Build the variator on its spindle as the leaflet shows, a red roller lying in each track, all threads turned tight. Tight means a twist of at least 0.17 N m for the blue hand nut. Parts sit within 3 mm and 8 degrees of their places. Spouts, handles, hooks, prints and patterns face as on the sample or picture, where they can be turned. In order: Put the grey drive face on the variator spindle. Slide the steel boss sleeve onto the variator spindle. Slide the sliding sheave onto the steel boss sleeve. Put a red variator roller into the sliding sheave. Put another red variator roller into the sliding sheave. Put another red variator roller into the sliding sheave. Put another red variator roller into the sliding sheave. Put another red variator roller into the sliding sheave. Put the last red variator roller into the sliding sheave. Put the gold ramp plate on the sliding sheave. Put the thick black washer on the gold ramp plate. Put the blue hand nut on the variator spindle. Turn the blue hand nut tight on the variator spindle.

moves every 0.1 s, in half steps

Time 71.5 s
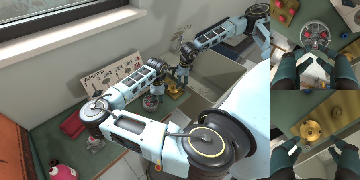C552 R567654389500600500492500600076t518454631i519546631m481546631r481454631e635566403 L531646352517599497518500598021t519519631i519481631m481487630r481512630e474592294

L475430489500480496500t500499500i500501500m500496501r500505501
L456438481499466489500t500499500m500496501
L436458470500450485500r500503501
L425480466499442483500
L424506464501436482500
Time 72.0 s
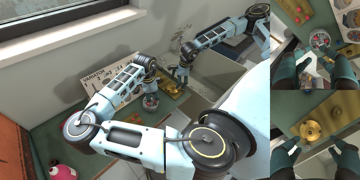C552 R567654389500600500492500600076t518454631i519546631m481546631r481454631e635566403 L522637348524597502492499600019t519518631i519483631m481484631r481516631e469588282

L430526466502434481500r500501500
L438546469505434482500
L443560471508434483500e500502399
L452572476509438485500
L460576479509444487500
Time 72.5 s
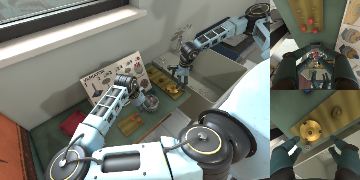C552 R567654389500600500492500600076t518454631i519546631m481546631r481454631e635566403 L508648342532592522444500583019t519518631i519483631m481483631r481517631e467588260

L474568486507460490500
L487552491505474496500
L497530497
L502514499
hold
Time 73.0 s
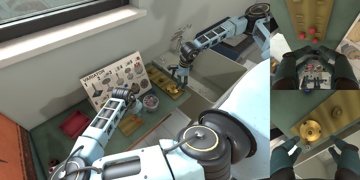C552 R567654389500600500492500600076t518454631i519546631m481546631r481454631e635566403 L506656341531591529432500573019t519518631i519483631m481483631r481517631e468590253

hold
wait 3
L502512499
L504526500
L504534500499500498500
L504532500
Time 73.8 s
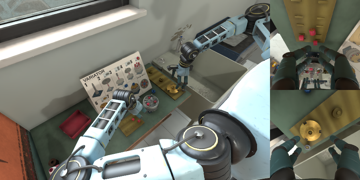C552 R567654389500600500492500600076t518454631i519546631m481546631r481454631e635566403 L506660341531591529432500574019t519518631i519483631m481483631r481517631e469592254

L502524499
L502518499
hold
hold
hold
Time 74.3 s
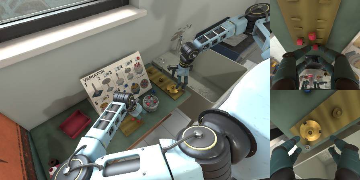C552 R567654389500600500492500600076t518454631i519546631m481546631r481454631e635566403 L506664341532591528432501573019t519518631i519483631m481483631r481517631e469593255

Lt500495500i500505500m500504500r500495500
hold
Lt500497500i500502500m500502500r500498500
Lt500492497i500513495m500512496r500488496
Lt500485493i500524488m500523489r500477489
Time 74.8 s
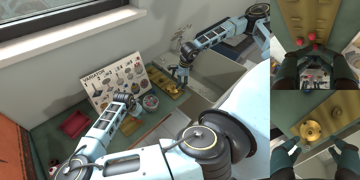C552 R567654389500600500492500600076t518454631i519546631m481546631r481454631e635566403 L506664341532591528432501573007t519512630i519488630m481491629r481509629e469593255

Lt500485493i500524488m500522489r500478489
Li500521490m500515492r500485492
Lt500488495i500518491m500512494r500488494
Lt500489496i500517493m500511495r500490495
Lt500490496i500515493m500509495r500491495
Lm500509496r500491496
L502490499t500492497i500513494m500507497r500494497
L502474499t500493498i500512495m500505498r500495498
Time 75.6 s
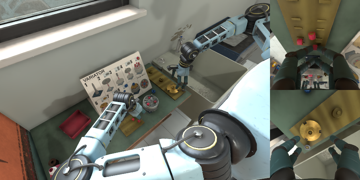C552 R567654389500600500492500600076t518454631i519546631m481546631r481454631e635566403 L506663341531591528432501573006t519511630i519489631m481494628r481506628e469593255

L502446499499498503500t500494498i500511496
L505418502494496507500i500510496m500504498r500496498
L512396508492494510500t500495498i500508497m500502499r500498499
L524384518488492512500t500496499i500506498m500501500r500499500
L541394532486492513500t500497499i500505498m500500501r500501500e489478577
